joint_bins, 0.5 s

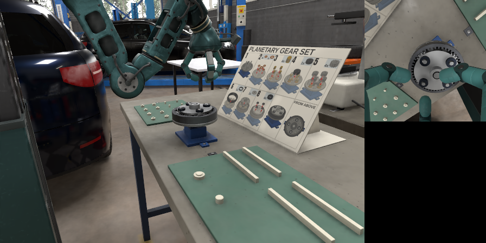R joints 14 13 134 15 -108 167, 425 -56 172, 0 0 -100, -99 -16 0, 45, tips 0 -31 137, 26 15 137, -27 16 137. Torso joints 783. Base. Camera -18 -715 318, 45 83 -32, 87 -49 -5

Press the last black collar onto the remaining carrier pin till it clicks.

done
